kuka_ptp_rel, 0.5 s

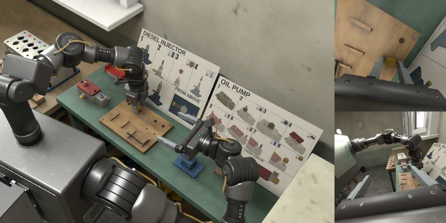R joints 15 48 19 131 -66 38 -108, 381 -234 295, 11 99 -7, 99 -11 2, 110. L joints 94 -2 -116 62 -69 16 68, 599 46 43, 0 0 -100, 100 2 0, 39. Torso joints 748. Camera -276 -589 1191, 59 33 -74, 48 -88 -1

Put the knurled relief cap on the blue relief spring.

R: PTP_REL {A1 -0.02, A2 -0.02, A3 0.03, A4 0.08, A5 0.02, A6 -0.03, A7 0.05}
L: PTP_REL {A1 0.92, A2 0.35, A3 0.91, A4 0.66, A5 -1.07, A6 0.22, A7 1.51}
L: GRIP(0.0)
